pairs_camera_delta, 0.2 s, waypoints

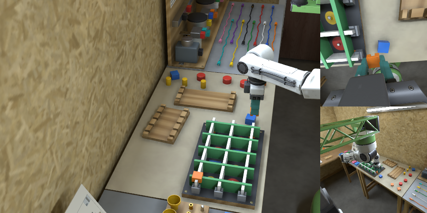R 358 8 1649, 4 81 59, 16 -59 80, 31. Base. Camera 1081, -4 -81 -59

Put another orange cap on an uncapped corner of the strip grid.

position x=-15 y=+27 z=-49 rotation rx=-0.2 ry=-1.7 rz=-1.2 grip=-31 | base forward=+0 left=+0 turn_left=+0.0
